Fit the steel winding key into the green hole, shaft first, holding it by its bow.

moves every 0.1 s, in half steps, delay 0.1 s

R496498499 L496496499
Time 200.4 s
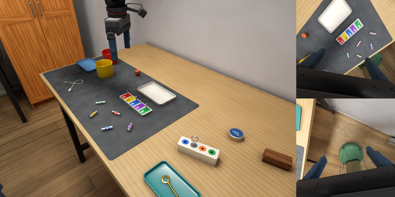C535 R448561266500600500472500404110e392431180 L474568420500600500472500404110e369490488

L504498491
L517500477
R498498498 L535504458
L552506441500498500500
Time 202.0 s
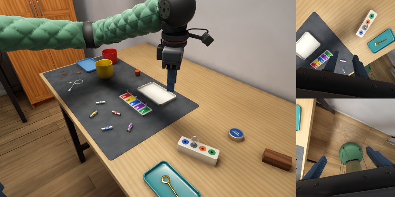C535 R448561266500600500472500404110e392430180 L520577369499600500477500403040e438561456

L571528418500498498500e574480435
L560546432500498498500e557506438
L545568450e534528452
L527576469498498498500
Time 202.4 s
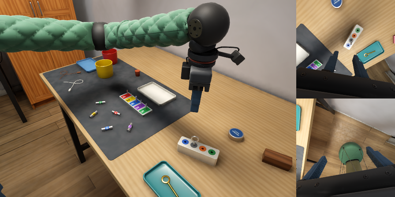C535 R448561266500600500472500404110e392430180 L532584355499600500479500402040e448558447

L511562488
R496496499 L502540498
L498516502
hold
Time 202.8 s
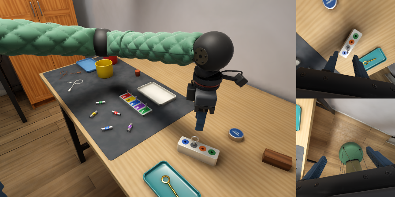C535 R448561266500600500472500404110e392430180 L535596353500600500479500402040e450564443

hold
R498498498 L498498498
hold
L498496500
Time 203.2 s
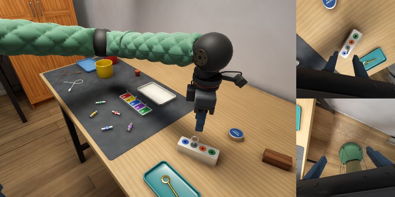C535 R448561266500600500472500404110e392430180 L535596353500600500479500402040e450564443

L496492499
hold
hold
hold
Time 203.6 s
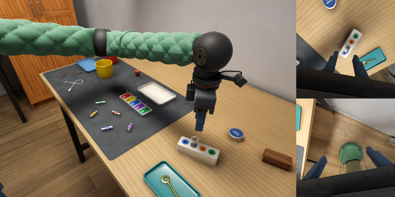C535 R448561266500600500472500404110e392430180 L535596353500600500479500402040e450564443

L495506495
L493516493
L490530490
L490540490502500500500
L490548490
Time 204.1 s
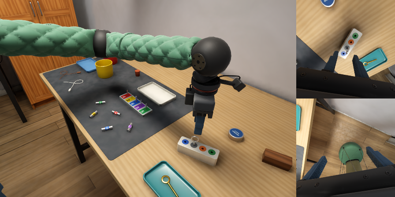C535 R448561266500600500472500404110e392430180 L534600352500600500479500402040e449566443

L493548493
L497538495
L496524497
L496510499
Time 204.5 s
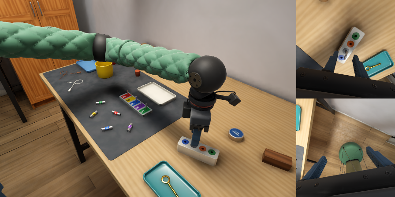C535 R448561266500600500472500404110e392430180 L533609350500600500479500402040e448569443

hold
L498496500
L498496498500500500460
hold
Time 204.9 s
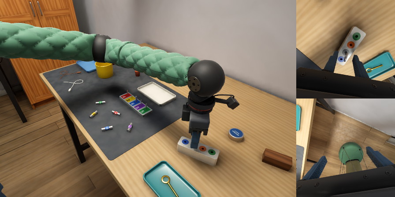C535 R448561266500600500472500404110e392430180 L533611351500600500479500402040e448570443

hold
hold
hold
hold
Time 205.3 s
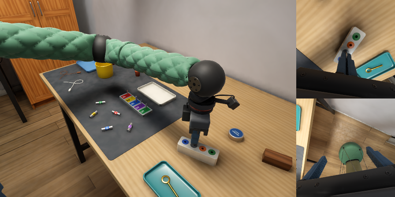C535 R448561266500600500472500404110e392430180 L533611350500600500479500402003e448570442

hold
hold
L498494500
hold
hold
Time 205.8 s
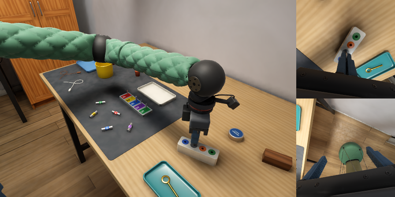C535 R448561266500600500472500404110e392430180 L533611350500600500479500402003e448570442

hold
L496484497
L496472497
L498460500
L498456500
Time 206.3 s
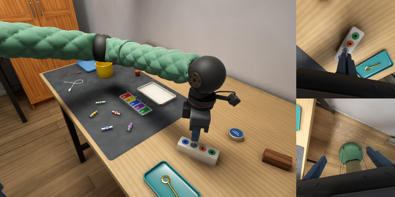C535 R448561266500600500472500404110e392430180 L533607350500600500479500402003e448568443

L498454500
L501456496
L517460487
L533468478
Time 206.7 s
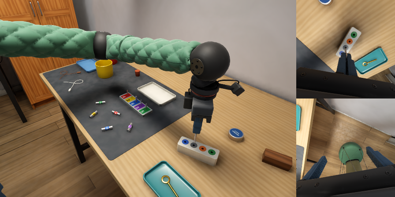C535 R448561266500600500472500404110e392430180 L535598350500600500479500402003e451566441

L547482471
L549492469e539500449
L535504476500500498500
L519508485
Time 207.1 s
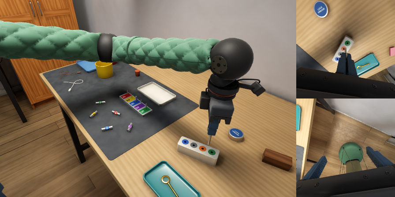C535 R448561266500600500472500404110e392430180 L543597344499600500479500402003e456566434

L505508495
hold
hold
hold
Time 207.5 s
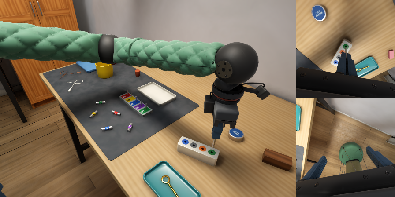C535 R448561266500600500472500404110e392430180 L545598344500600500479500402003e458566432

hold
L498500498
L498504498
L496506499
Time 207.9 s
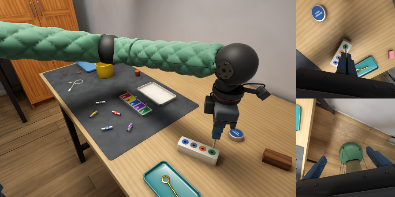C535 R448561266500600500472500404110e392430180 L545599343500600500479500402003e458567432

L496506499
L498506500
L498508498
L498508498
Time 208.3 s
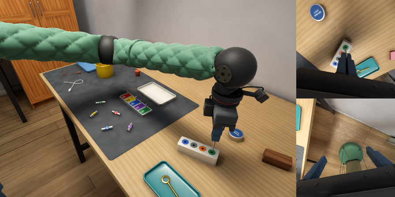C535 R448561266500600500472500404110e392430180 L545601343500600500479500402003e457567432

L496506497
L496506499
L496506499
L498506500
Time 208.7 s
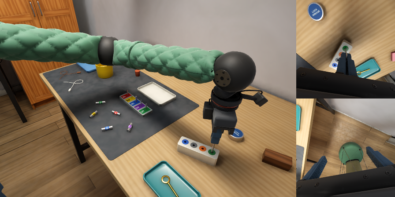C535 R448561266500600500472500404110e392430180 L545604343500600500479500402003e457568432

L498506500
L498510498
L498508498
L496508497
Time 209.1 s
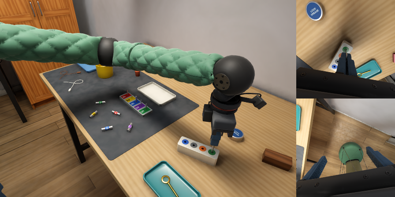C535 R448561266500600500472500404110e392430180 L545606343500600500479500402003e457569432

L496506499
L496506499
L498506500
L498508500
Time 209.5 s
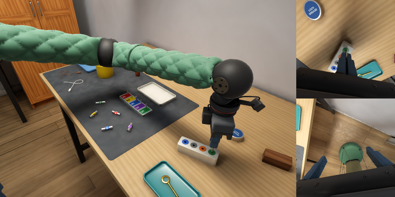C535 R448561266500600500472500404110e392430180 L545608343500600500479500402003e456570432

L498508500
L498508498
L498506498
hold
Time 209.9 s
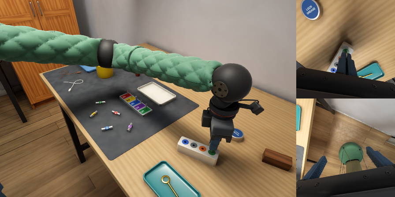C535 R448561266500600500472500404110e392430180 L545611343500600500479500402003e456571432

hold
L496496499
hold
L498496500500500500540
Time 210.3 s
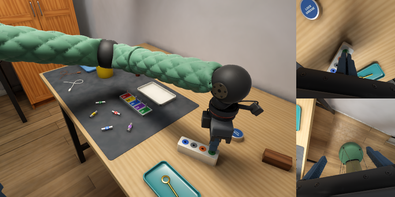C535 R448561266500600500472500404110e392430180 L545611343500600500479500402003e456571432

L498496500500500500540
L498496498500500500540
L496496497500500500536
hold
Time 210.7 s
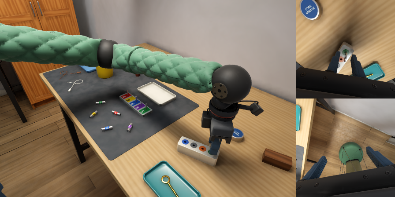C535 R448561266500600500472500404110e392430180 L545611343500600500479500402043e456571432

hold
L498494500
L498480500
L498462500
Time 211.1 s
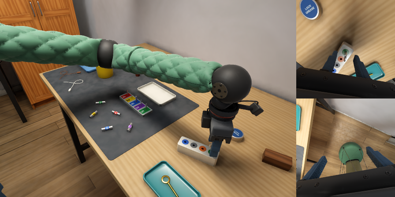C535 R448561266500600500472500404110e392430180 L545611343500600500479500402045e456571432

L498434500
L496414499
L496404497e521466488
L498406498e522452492
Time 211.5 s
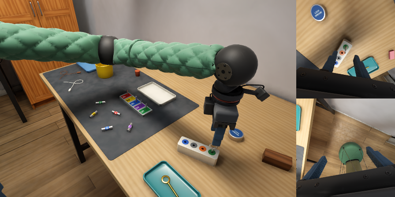C535 R448561266500600500472500404110e392430180 L545597343500600500479500402045e457567432

L498424500e521446496
L498448500e515464495
L498472500
hold
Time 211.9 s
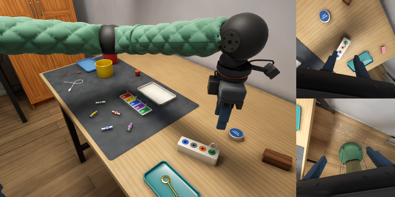C535 R448561266500600500472500404110e392430180 L545583343500600500479500402045e460557433

hold
hold
hold
hold
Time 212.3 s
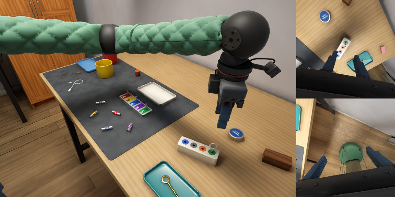C535 R448561266500600500472500404110e392430180 L545583343500600500479500402045e460557432

hold
hold
hold
hold
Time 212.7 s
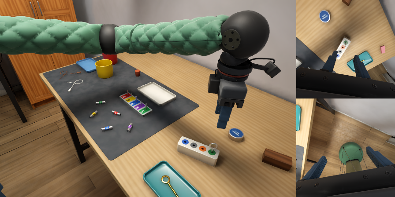C535 R448561266500600500472500404110e392430180 L545583343500600500479500402045e460557432

done
